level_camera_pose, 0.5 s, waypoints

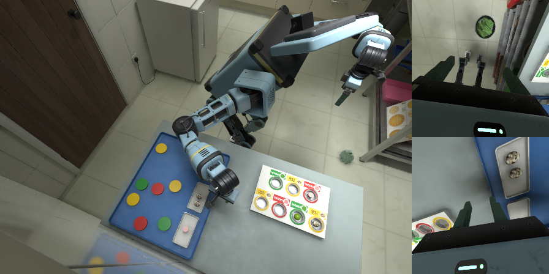R 65 924 238, 0 100 0, -87 0 50, 42. L 621 755 664, 0 100 0, -52 0 -85, 110. Base. Camera 1009, 0 86 50, 100 0 0
R516731310500600500413500550042 L655689416500600500448500415110 B500500500

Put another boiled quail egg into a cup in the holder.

R492737315499600501416499554042
